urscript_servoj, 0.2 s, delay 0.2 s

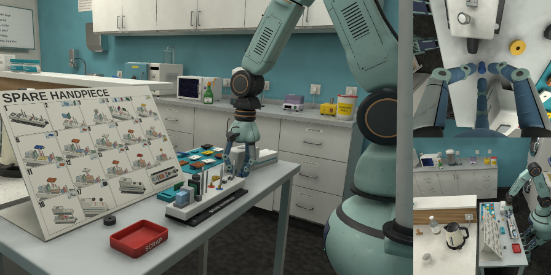R joints 4 14 132 2 27 20, 334 -21 32, 0 1 -100, 90 -43 0, 24, tips 0 -20 146, 17 10 147, -17 10 146. Torso joints 278. Base. Camera -75 800 327, 53 -82 -22, -83 -55 4
servoj([0.0634, 0.2363, 2.3077, 0.0319, 0.4628, 0.3530])
rq_move(213)
set_thumb([0.000, -0.020, 0.146])
set_index([0.017, 0.010, 0.147])
set_middle([-0.017, 0.010, 0.146])
set_torso([0.278])
set_base([0.000, 0.000, 0.0000])

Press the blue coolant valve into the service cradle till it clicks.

servoj([0.0613, 0.2619, 2.3130, 0.0342, 0.4315, 0.3525])
rq_move(212)
set_index([0.017, 0.010, 0.146])
